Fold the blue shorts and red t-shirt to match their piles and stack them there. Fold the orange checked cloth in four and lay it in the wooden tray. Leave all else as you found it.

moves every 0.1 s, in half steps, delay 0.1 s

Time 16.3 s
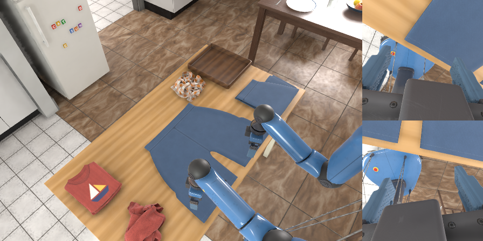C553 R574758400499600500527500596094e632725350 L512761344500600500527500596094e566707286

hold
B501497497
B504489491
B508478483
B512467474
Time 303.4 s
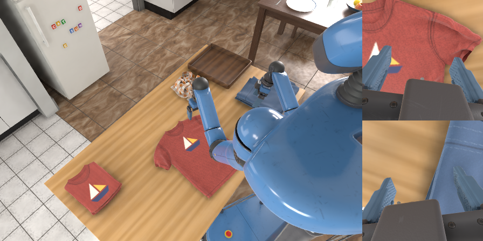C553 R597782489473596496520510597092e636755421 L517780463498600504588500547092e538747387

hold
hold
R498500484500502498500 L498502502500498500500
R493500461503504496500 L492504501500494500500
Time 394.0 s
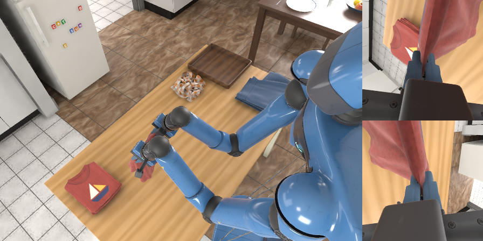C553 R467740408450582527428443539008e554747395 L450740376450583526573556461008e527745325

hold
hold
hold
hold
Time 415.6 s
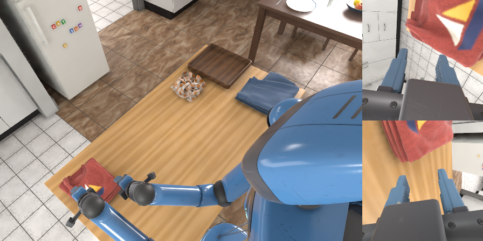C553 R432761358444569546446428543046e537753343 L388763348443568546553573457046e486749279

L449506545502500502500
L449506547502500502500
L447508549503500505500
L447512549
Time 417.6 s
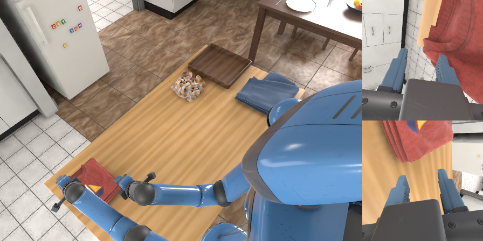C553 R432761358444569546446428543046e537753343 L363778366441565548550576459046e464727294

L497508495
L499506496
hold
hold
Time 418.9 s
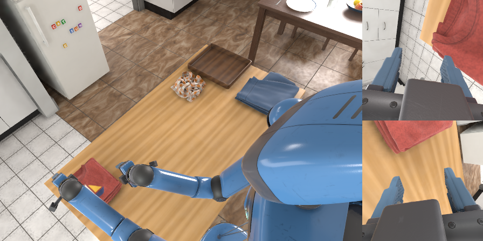C553 R434758370450577540450437560065e533751349 L366766363444569545559572464063e466731292

R494486542484512496500 L530474490502480472500
R490486539485512494504 L530478490500478474504
R489490535485510494500 L527478492499480476500
R489490533487510494504 L525480492501482478505
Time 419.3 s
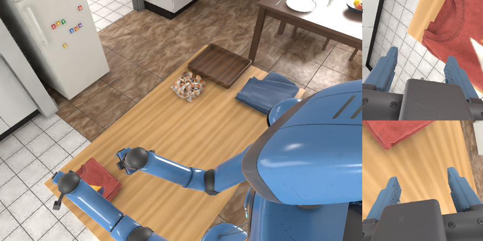C553 R432755380457583534454447571074e526747354 L373760360453580538577558475074e465729294

R490490531487512494500 L527482494499482480500
R488490529487512494503 L527482494499482482504
R488492529487510494500 L525482493499480482500
R488492529487510494504 L525484493499480482503
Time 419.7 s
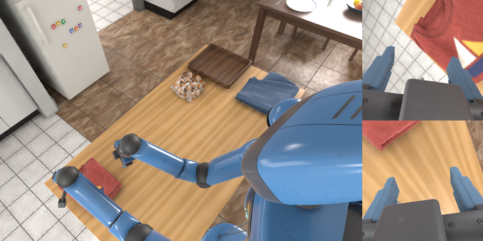C553 R430753387464589528458457580081e519742359 L379756358460586531588545487083e465727295

R488492527487510494500 L525484493496480483500
R486492526489510494503 L525486493496480483503
R486492524489510494500 L525486495496480483500
R486492524487510494500 L527488496496480483503
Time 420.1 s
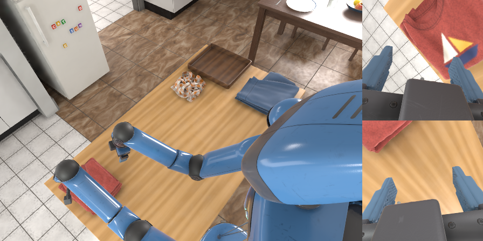C553 R427751393470593522463467587088e512736364 L385753357468592524594533501089e464725298

R484492524489510494500 L527490496496478485500
R485494522489510492505 L525490497496478487500
R485496520489508492500 L525492497496478487500
R483496518489508494500 L525494497494478487500
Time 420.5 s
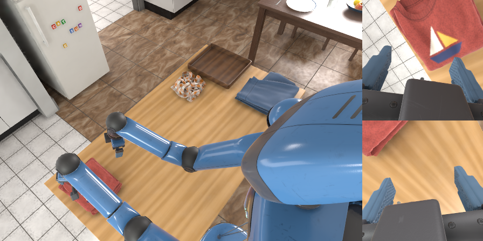C553 R423750398477596515469478592093e506728369 L390750356475595516596522516092e464722300

R486496514493506495500 L520498499495482489500
R491496509494504497500 L514498498497488493500
R495498503 L508498499499494496500
hold
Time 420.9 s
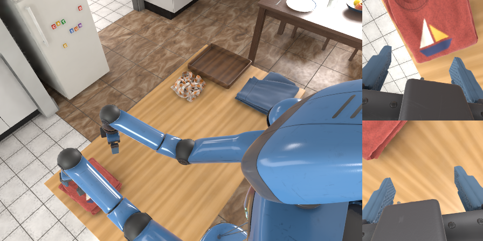C553 R420749402481598510472485595093e502721373 L395750356481598510595516529092e464721302

R500498498500500500500
L500500498
hold
hold
hold
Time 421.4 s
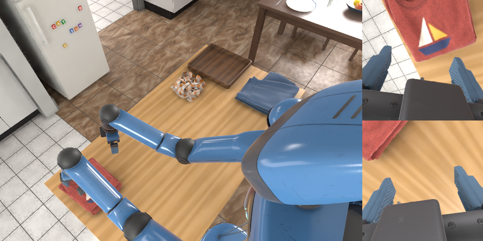C553 R420749402481598509473486595093e502721373 L395750356482598510594515529092e464720302

R498500500
hold
R500498498
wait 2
B500497495
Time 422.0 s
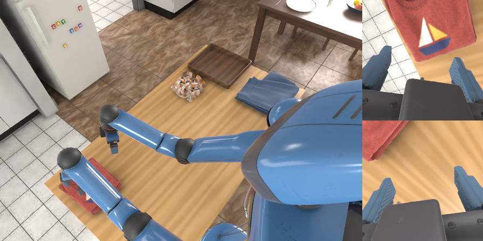C553 R420749402481598509473486595093e502721373 L395750356482598510594515529092e464720302

B498486482
B495472466
B493463455
B492461452
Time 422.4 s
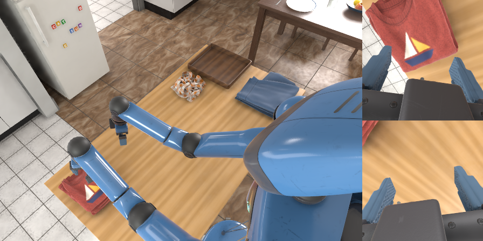C553 R432749417483598511480485597093e510721381 L404750373483598512596514522092e468720313

B493466457
B496478472
R490496482502500498500 B499492490
B500496500
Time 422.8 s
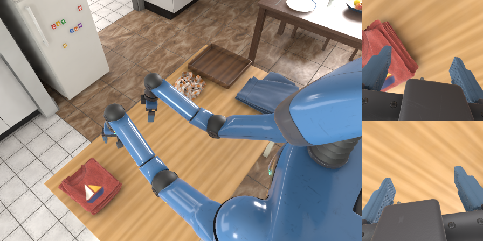C553 R459750445482598511491487599093e531721399 L426749404483598512598516511092e481720336

B500491501
B500482500
B500474500
B500467500
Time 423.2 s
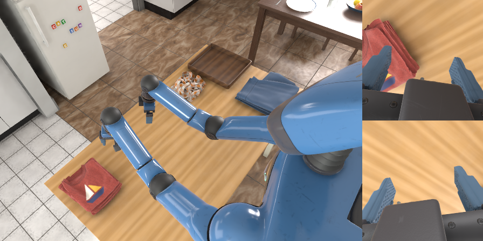C553 R457749444484598513490485598093e533721402 L425750403484598514598514512092e484720339

B500461500
R498498498 B500457501
B500453502
B500449502
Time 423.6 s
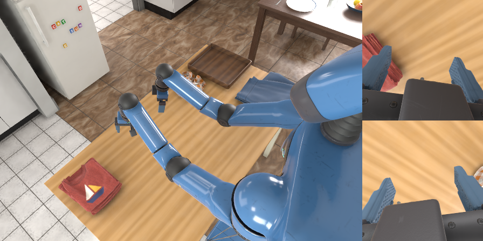C553 R471749460484598513490486598093e544721415 L438750419484598513598515512092e494720353

B500445501
B500441501
B500439501
B500437501
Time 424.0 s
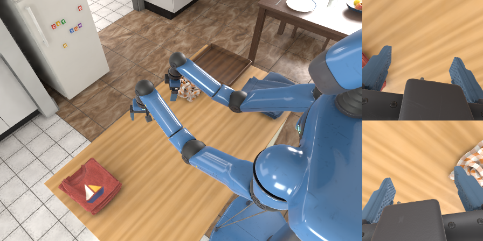C553 R486749479484598512490486598093e559721434 L453750438484598513598515512092e509720371

B501437501
B501437502
B500438502
B500439501
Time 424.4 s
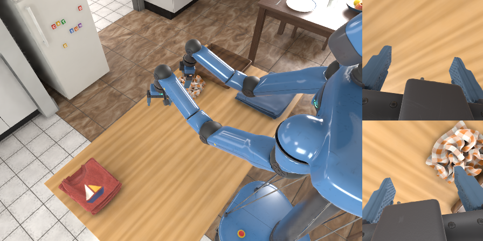C553 R502749501483598512489486598093e576721456 L470750460484598513598515513092e527720393

B500441500
B500444501
B500449501
B500454501
